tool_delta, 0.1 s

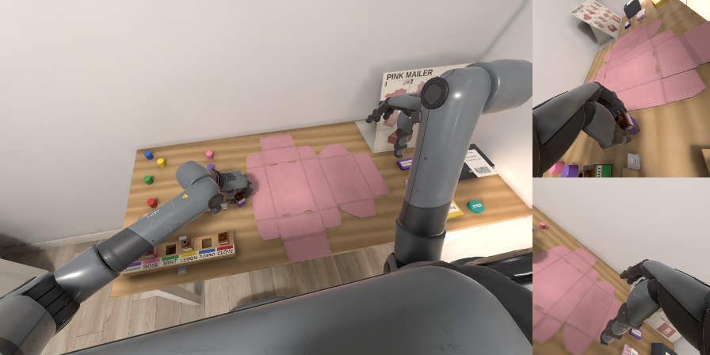R 291 391 387, 0 100 0, -21 0 98, 96, tips 17 -13 122, 29 106 123, 6 107 125, -18 107 121. L -91 663 363, 0 100 0, -79 0 -61, 30, tips 17 -23 124, 26 -70 124, 6 -69 125, -13 -40 66. Base. Camera 711, 0 83 55, 100 0 0

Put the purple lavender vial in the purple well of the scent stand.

R500500500 L500500503500500500492t500497500i500504500m500506500r500500499 B500500500
